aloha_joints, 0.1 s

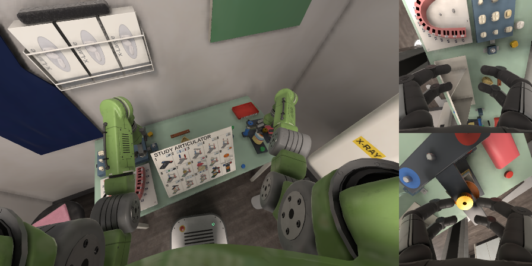R joints 29 28 45 12 37 -111 122, 544 -455 948, -8 5 -99, -42 -91 -1, 35, tips 18 -25 131, 18 26 131, -18 23 130, -18 -23 130. L joints 3 -28 91 51 117 151 -64, 463 219 1066, 0 0 -100, 100 4 0, 49, tips 18 32 130, 18 -32 131, -18 -32 130, -18 32 131. Torso joints 833. Base. Head -7 56. Camera 105 -10 1668, 56 -7 -83, -12 -99 0
[0.056, -0.484, 1.583, 0.894, 2.040, 2.642, -1.114, 0.38, 0.018, 0.032, 0.130, 0.018, -0.032, 0.131, -0.018, -0.032, 0.130, -0.018, 0.032, 0.131, 0.511, 0.497, 0.786, 0.214, 0.640, -1.945, 2.124, 0.28, 0.018, -0.025, 0.131, 0.018, 0.026, 0.131, -0.018, 0.023, 0.130, -0.018, -0.023, 0.130, 0.833, 0.000, 0.000, 0.000, -0.120, 0.972]

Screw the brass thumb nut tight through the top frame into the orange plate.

[0.056, -0.484, 1.583, 0.895, 2.040, 2.642, -1.114, 0.38, 0.018, 0.032, 0.130, 0.018, -0.032, 0.131, -0.018, -0.032, 0.130, -0.018, 0.032, 0.130, 0.507, 0.464, 0.761, 0.310, 0.604, -1.963, 1.636, 0.27, 0.018, -0.025, 0.131, 0.018, 0.025, 0.130, -0.018, 0.024, 0.131, -0.018, -0.024, 0.130, 0.833, 0.000, 0.000, 0.000, -0.119, 0.972]
